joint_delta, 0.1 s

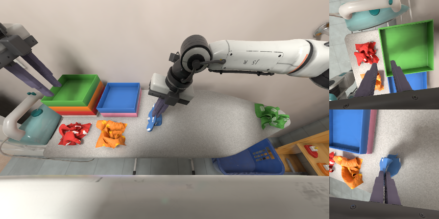R joints 92 27 -91 112 -87 67 -95, 380 34 979, 0 39 -92, 0 -92 -39, 4. L joints 113 70 -96 101 -79 104 -58, 420 390 1078, 0 0 -100, 100 -1 0, 36. Torso joints 387. Base. Head 0 55. Camera 142 0 1345, 57 0 -82, 0 -100 0

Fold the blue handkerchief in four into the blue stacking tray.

R485529492517486487486496 B500500500 E500500
